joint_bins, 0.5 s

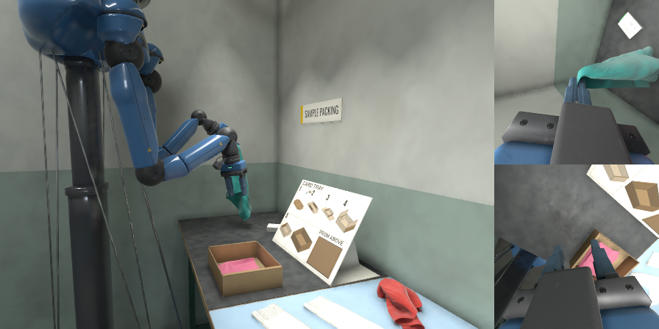R joints -28 5 112 -3 -107 -29, 443 -37 238, 17 4 -98, 81 -57 12, 49. L joints 10 -10 146 2 -83 -91, 476 278 417, 80 11 -59, -58 -8 -81, 3. Torso joints 842. Base. Camera 298 -1180 462, 16 98 -10, 99 -16 -1

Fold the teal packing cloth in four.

128 128 128 128 128 128 132 128 128 128 128 128 128 9 128 128 128 128
